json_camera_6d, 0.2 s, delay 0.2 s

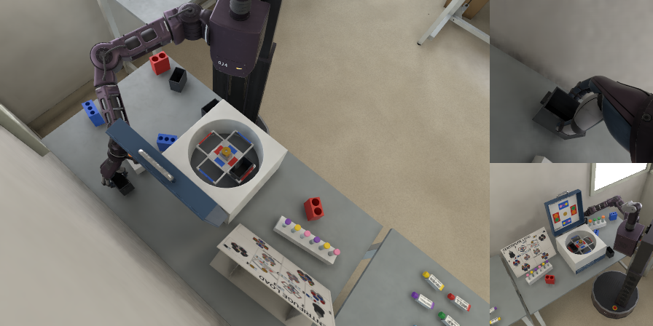R -481 64 1145, -1 46 89, -73 61 -33, 46, tips 13 8 105, 20 67 105, 5 67 105, -9 34 55, -18 33 50. Base. Camera 1932, 10 -38 -92
{"arm": {"position": [-0.481, 0.064, 1.145], "rotation": [0.688, 0.647, -0.329, -0.726, 0.606, -0.326], "gripper": 0.046, "thumb": [0.013, 0.008, 0.105], "index": [0.020, 0.067, 0.105], "middle": [0.005, 0.067, 0.105], "ring": [-0.009, 0.034, 0.055], "little": [-0.018, 0.033, 0.050]}, "base": [0.000, 0.000, 0.000]}

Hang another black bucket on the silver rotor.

{"arm": {"position": [-0.480, 0.061, 1.138], "rotation": [0.688, 0.647, -0.329, -0.726, 0.606, -0.326], "gripper": 0.030, "thumb": [0.015, 0.037, 0.099], "index": [0.019, 0.051, 0.102], "middle": [0.005, 0.052, 0.101], "ring": [-0.009, 0.033, 0.051], "little": [-0.018, 0.033, 0.046]}, "base": [0.000, 0.000, 0.000]}
